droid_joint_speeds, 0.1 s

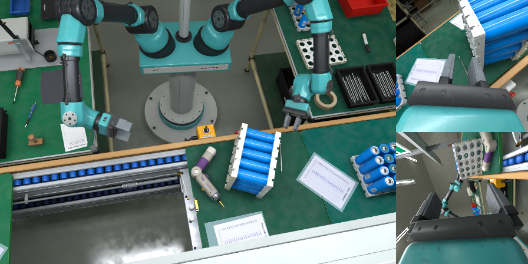R joints 17 30 91 67 70 -33, 630 -279 1074, 36 92 -19, -6 -18 -98, 94. L joints 25 23 105 93 37 16, 629 386 1024, 84 -41 -35, -53 -73 -43, 30. Camera 1180 -141 2257, -41 10 -91, 10 99 7

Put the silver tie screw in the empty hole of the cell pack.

[0.00, 0.00, 0.00, 0.00, 0.00, 0.00, 0.00, 0.06, 0.23, 0.11, 1.01, -0.39, -0.01, 0.69]
